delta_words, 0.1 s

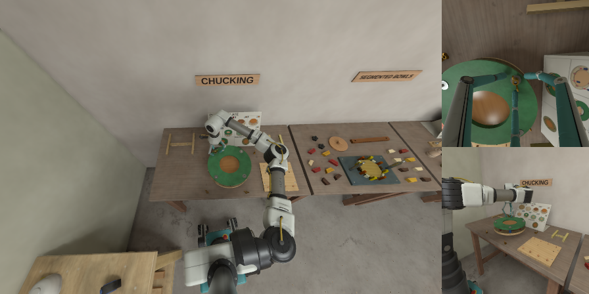R -40 900 521, 0 100 0, 53 0 85, 46, tips 0 -30 199, 25 15 199, -26 14 199. Base. Head -10 58. Camera 1007, 0 85 53, 100 0 0

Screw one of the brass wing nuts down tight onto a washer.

R up 1 ccw 36 close 1t500499499i501500500m500500500 B500500500 E500500
